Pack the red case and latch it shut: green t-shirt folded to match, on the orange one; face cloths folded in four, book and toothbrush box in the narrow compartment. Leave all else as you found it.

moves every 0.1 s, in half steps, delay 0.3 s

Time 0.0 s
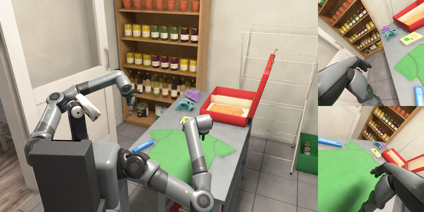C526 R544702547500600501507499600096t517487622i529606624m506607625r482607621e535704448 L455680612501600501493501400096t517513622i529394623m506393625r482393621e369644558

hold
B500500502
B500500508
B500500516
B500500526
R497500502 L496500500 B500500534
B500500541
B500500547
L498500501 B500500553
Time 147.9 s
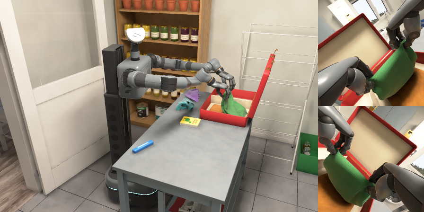C526 R606695679526597495595474481001t519543621i525561625m506560625r487553621e510644618 L624696717521596483426527561002t513459622i524442625m506439626r487449621e535675802

hold
R498500501
hold
hold
hold
hold
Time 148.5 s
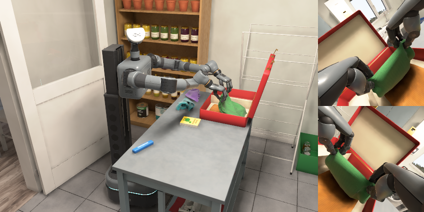C526 R602699681524597496595476481001t519543621i525561625m506560625r487553621e509646617 L620700718518597484425524562002t513459622i524442625m506439626r487449621e532676805

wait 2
R491512504499500503500 L491512504501500502500
R482522509500500507500 L482522509503500505500
R479528511500500507500 L479528511506500506500
R479526511502500506500e501502502 L479526511505500504500
R478528510503500508500 L479526509503500505500e492498513
R479524509501500509500 L479524509504500507500
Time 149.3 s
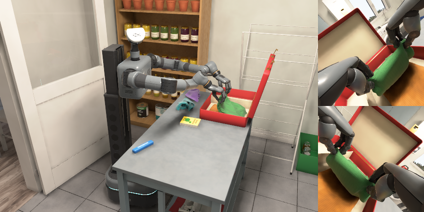C526 R600702682521598496596479481001t519543621i525561625m506560625r487553621e509647617 L618703719516598486425521562002t513459622i524442625m506439626r487449621e532677806

R480524510500500507500 L479522509506500506500
R482524509502500506500 L482524509506500506500
R482522509502500506500 L482522509504500507500
R482520509502500506500 L482522509503500505500
R482520509503500508500 L484520508505500504500
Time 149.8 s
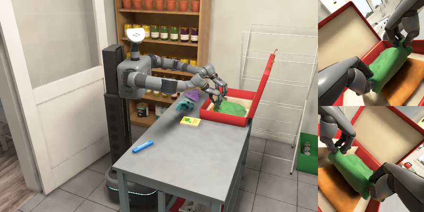C526 R594709685514599496597485480001t519543621i525561625m506560625r487553621e510648618 L612710722512599491424515563002t513459622i524442625m506439626r487449621e529677809

R484520508503500508500 L484520508506500506500t507473487
R484520508502500506500 L483518506504500507500
R484520508500500507500 L483518506504500507500
R485518507500500507500 L485518507505500504500
R487514506502500506500 L487516509505500504500
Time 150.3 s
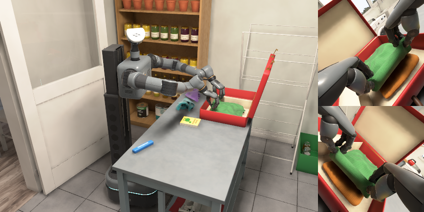C526 R589715687508600498598492480001t519543621i525561625m506560625r487553621e510651618 L607716724507600495423508563002t513459622i524442625m506439626r487449621e527677811

R491510504 L492510505
R497502502501500502500
hold
hold
hold
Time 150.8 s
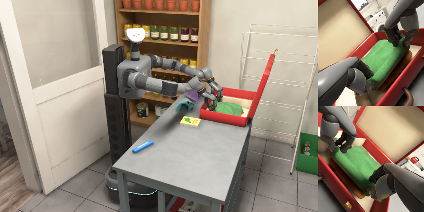C526 R586719689503600499598496480001t519543621i525561625m506560625r487553621e510653618 L604720726503600498423504564002t513459622i524442625m506439626r487449621e526678812

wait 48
Rt502521491i498481493m500490496 Lt507475488i498518492
R501500497t500510496i499488495m500494497r500503500 L502500499t505486494i499511495m500509496r500497500
R502500496t499497501i500496498m500499499r499507500 Lt504501500i500501499m500502498r499493500
Rt498491502i500500499m500501499r499508500 Lt503505502i500498500m500502499r499493500
R502498499t498487502i500503500m500504500r499508500 L500498500t503510501i501493500m500496499r499493499
Ri500503500m500503500r500504500 Lt502507501i500496500m500499500r500495500
R502496499t499491500i501506500m500506500r499506500 L502496499t501511500i501493500m500493500r499492500
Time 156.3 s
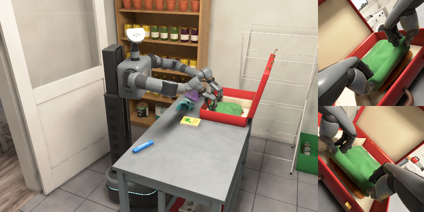C526 R586719688503600499598497480004t518539622i525561625m506560625r487557621e510653618 L604720726503600498423504564005t515462623i524442625m506440625r487445621e527678812

Rt500498500i500502500m500502500r500502500 Lt500502500i500499500m500498500r500496500
R500496500t500496500i501505500m500505500r499506500 L500498500t499505500i501494500m500494500r499492500
R500496500t501499500i500503500m500503500r500503500 L500496500t499500500i500498500m500498500r500497500
R500496500t501495500i501506500m500506500r499507500 Lt500506500i501493500m500494500r499493500
R499496498t500496500 L500494500m500495500
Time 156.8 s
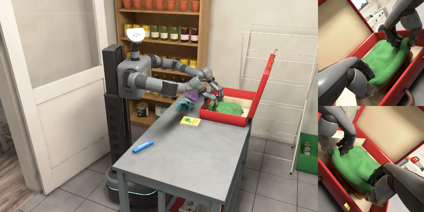C526 R587718688503600499598497480022t516527624i525566625m506566624r486565621e510653618 L605719726503600498423504564021t517473624i525435625m506435625r486436621e527678812

R499492498r500503500e501488497 L500492500t500504500
R498486501 L498488501i500499500
R498482501 L498482501
R498478501 L497478502
R498474501 L496474500
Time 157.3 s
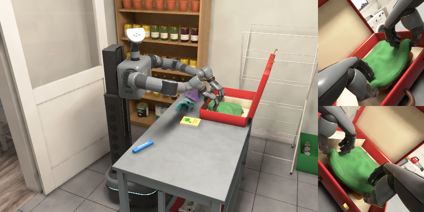C526 R587716688503600499598497480033t517522624i526572625m506572624r485572621e510651618 L605718726503600498423504564034t517478624i526428625m506428625r485428621e527677812

R496472500500498500500 L496472500
R496470500 L497470502
R497468502 L497468502
R495466503 L497466502
R493462504 L495462503
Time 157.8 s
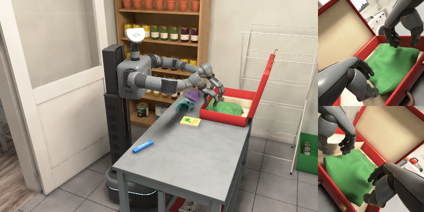C526 R586710688503600499598497480034t517522624i526572625m506572624r485572621e510648618 L604711726503600498423504564034t517479624i526428625m506428625r485428621e527675812

R493458504e496476498 L492460503
R492458503e495474496 L491456504
R491454504e496472500 L492454505
R491454504 L493456504
R495472503 L495472503501500502500
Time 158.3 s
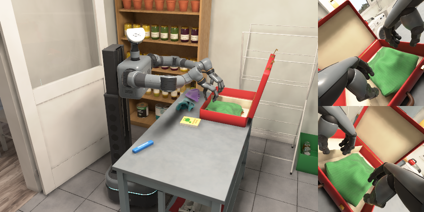C526 R584700689503600499598497481034t517522624i526572625m506572624r485572621e509644617 L602701727503600498423504564034t517479624i526428625m506428625r485428621e528671814

hold
hold
hold
hold
hold
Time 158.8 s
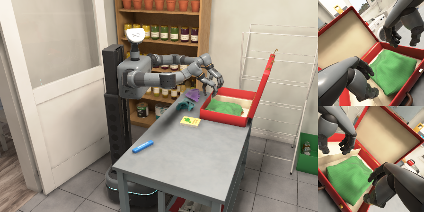C526 R583693690503600499598497480034t517522624i526572625m506572624r485572621e508639617 L601694728502600498423503564034t517479624i526428625m506428625r485428621e528667814

Re501496497 Le498490501
hold
Re502490499 Le497486502
R499504498e502488499 Le497484502
Re502484499 L500500500e495480503
Re503484501 Le494482502
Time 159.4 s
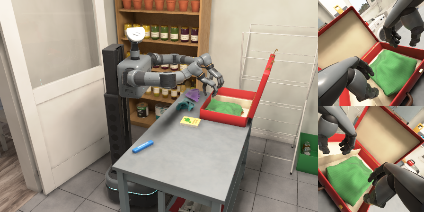C526 R583692690503600499598496481034t517522624i526572625m506572624r485572621e508638617 L601694728502600498423503564034t517479624i526428625m506428625r485428621e528666814

Re503480501 Le494478502
Re503480501 Le494476502
Re503482501 L500502500e496478500
Re503484501 Le494480499
Re504482502 Le494478499
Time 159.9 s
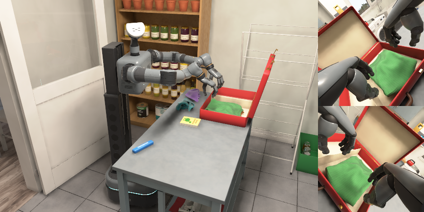C526 R583693690503600499598497480034t517522624i526572625m506572624r485572621e509634617 L601694728502600498423503564034t517479624i526428625m506428625r485428621e527660815

Re502478503 Le494476499
Re502480503 Le494476499
Re502482503 Le494476499
Re502482503 L499498498e494476499
Re502482503 Le493478497
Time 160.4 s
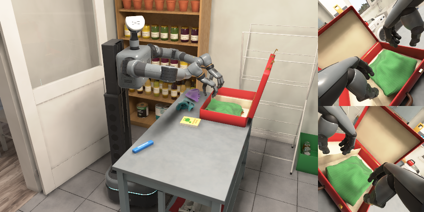C526 R583693690503600499598497480034t517522624i526572625m506572624r485572621e510629617 L601694728502600498423503564034t517479624i526428625m506428625r485428621e525654814

Re502478503 Le493476497
R498500501e503480505 Le493476497
Re502484503 Le496482498
R500498500e501488502 Le496488498
Re501490502 L500498500
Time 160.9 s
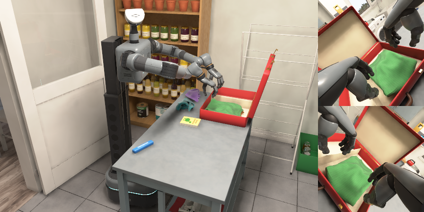C526 R583693690503600499598497480034t517522624i526572625m506572624r485572621e510623619 L601694728502600498423503564034t517479624i526428625m506428625r485428621e524648814

Re500494500 Le497492499
hold
hold
hold
hold
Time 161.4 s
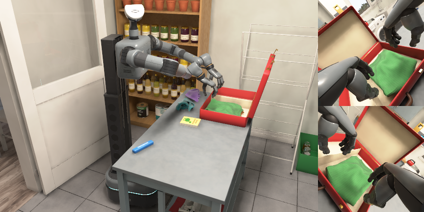C526 R583693690503600499598497480034t517522624i526572625m506572624r485572621e511621619 L601694728502600498423503564034t517479624i526428625m506428625r485428621e523645813

B500500501
B500500510
B500500526
R499498503 L499500503 B500500544
L500500507 B500500558
R500500507 B500500566
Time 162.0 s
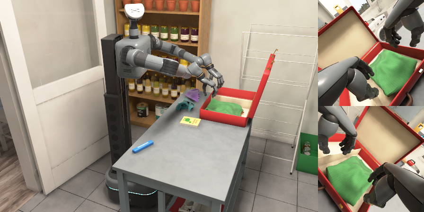C526 R583693690503600499598497481034t517522624i526572625m506572624r485572621e511621620 L601694728502600498423503563034t517479624i526428625m506428625r485428621e523644813

B500500570
R498498501 L498498501 B500500569
R499498498 B500500564
B500500554
L499500498 B500500541
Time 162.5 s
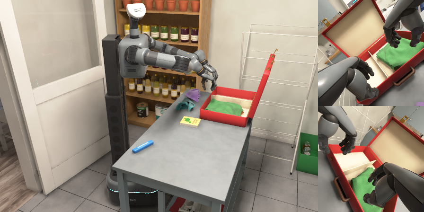C526 R586693721503600500600497502034t517522624i526572625m506572624r485572621e530621637 L595694762503600499411503546034t517479624i526428625m506428625r485428621e501644828

R501500497 L501500497 B500500525
R501500494 L501500494500500500500
R502500492 L503500493
hold
hold
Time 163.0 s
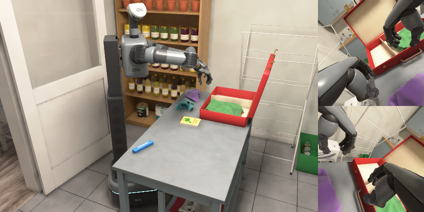C526 R582693748503600500598497520034t517522624i526572625m506572624r485572621e543621654 L584694789503600499404503529034t517479624i526428625m506428625r485428621e479644837

hold
hold
hold
L499498498
hold
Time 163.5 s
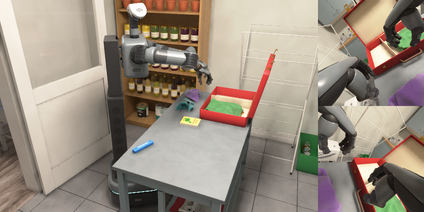C526 R583693746503600500598497520034t517522624i526572625m506572624r485572621e543621653 L585694788503600499404503529034t517479624i526428625m506428625r485428621e480644837

hold
R498500478500502500500t500499500i500501500m500501500r500501500 L482500488500492500500t500501500i500499500m500499500r500499500
R495498456499504503500t500498500i500502500m500502500r500502500 L467502474501484502500r500498500
R494498442499506503500 L459502467499482503500m500499500
R494498442501506502500t500498500i500502500m500502500r500502500 L459500467499482503500t500502500i500498500m500498500
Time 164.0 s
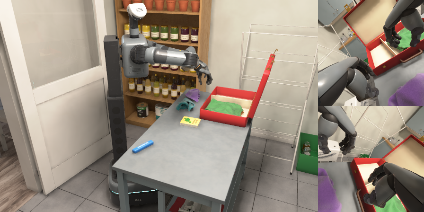C526 R583693746503600501598497520034t517522624i526572625m506572624r485572621e543621653 L584694788503600499404503529034t517479624i526428625m506428625r485428621e479644837

R494500447501506502500e488490460 L462502470501482502500r500499500
R495500451498506501500t500498500r500502500 L463504472501482502500
R493500452498506501500i500501500m500501500r500501500 L464504471499480503500t500501500i500499500m500499500r500499500
R492500451499506503500t500498500i500502500m500502500r500501500 L464504471499480503500t500502500i500498500m500499500r500498500
R490500452499506503500r500501500 L466504470501480502500m500499500
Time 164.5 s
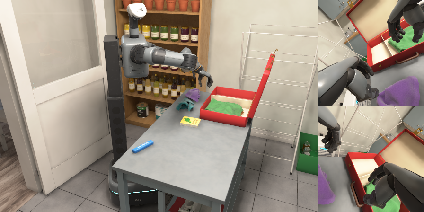C526 R581692733502600501599498515038t516520624i526574625m506575625r485575621e540619642 L575694781502600500401502513038t517480624i526426625m506426625r485426621e475649836

R488500453499506503500t500498500m500502500r500502500 L466506470501482502500t500502500m500498500
R488500455500506500500i500501500m500501500e484488468 L467506471501482502500i500499500r500499500
R487500458500506500500t500498500i500501500m500501500r500502500 L468506473501480502500t500502500i500499500r500498500
R487498461500506500500i500501500m500501500 L468508473500480500500i500499500m500499500
R484498460498508501500i500501500 L470508472500480500500i500499500
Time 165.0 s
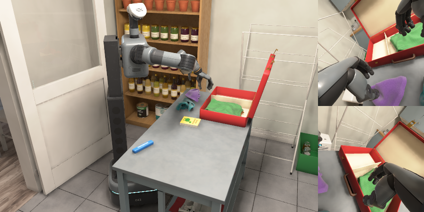C526 R579692720500600500600500510043t516517624i526576625m506577625r485576621e536618631 L565696773500600500400500495042t517483624i526424625m506424625r485424621e474655833

R482500461498508501500 L470510472499480503500e506520480
R482502461500506500500 L472510471501480502500
R482502464500506500500 L473512472500480500500
R481502467500506500500 L473516472500480500500
R483500466500506500500 L473518472500480500500
